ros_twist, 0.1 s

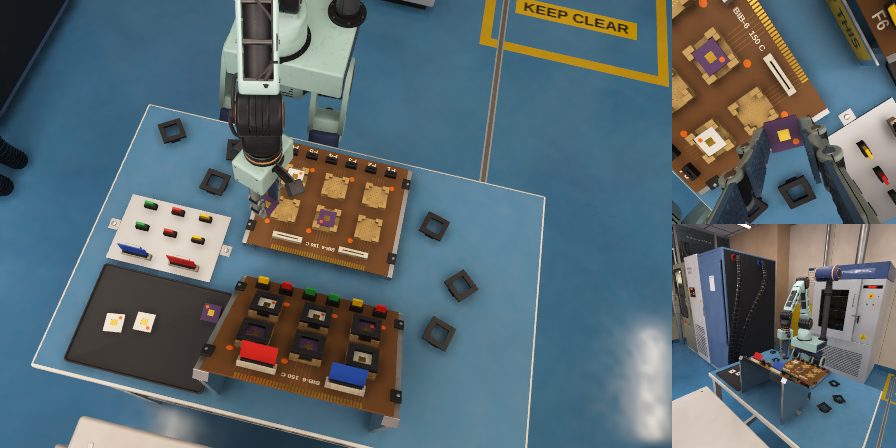R 421 85 975, 2 -1 -100, 94 -34 2, 34. Base. Camera 853 250 1918, -40 -2 -91, -22 97 7

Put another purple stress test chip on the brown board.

twist: {linear: {x: -0.078, y: 0.067, z: -0.152}, angular: {x: -0.03, y: 0.01, z: 0.90}}
gripper: {position: 0.025}
cmd_vel: {linear: {x: 0.000, y: 0.000}, angular: {z: 0.00}}
